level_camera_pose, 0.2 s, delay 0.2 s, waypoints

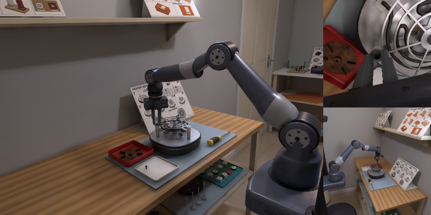R -45 417 1048, -1 100 1, 98 1 21, 16. Base. Camera 571, -2 31 95, 100 5 0
R489604512499600501598501521016 B500500500

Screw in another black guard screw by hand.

R489604512499600500539500592016
